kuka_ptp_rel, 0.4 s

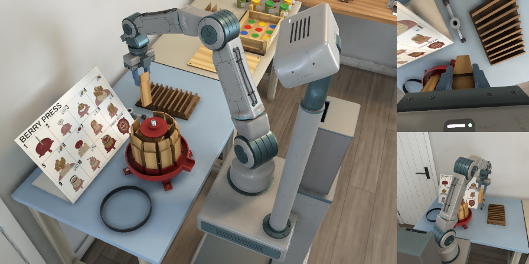R joints 33 27 21 88 -6 70 9, 558 -149 224, -4 8 -100, -35 -93 -6, 39. Torso joints 457. Base. Camera -95 795 1146, 28 -62 -73, -91 -40 0

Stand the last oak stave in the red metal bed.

PTP_REL {A1 -3.75, A2 -9.86, A3 0.71, A4 13.54, A5 7.31, A6 -4.56, A7 14.22}
GRIP(29.3)
